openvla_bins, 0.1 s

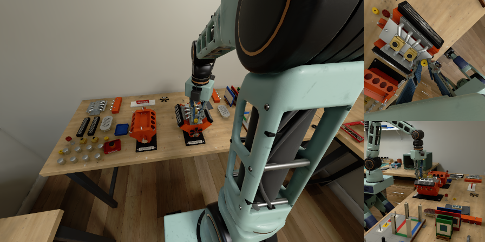R 66 -14 624, 0 72 70, 91 28 -29, 20. Base. Camera 1392, 0 -70 -71

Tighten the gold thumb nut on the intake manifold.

128 128 128 128 160 160 22 128 128 128
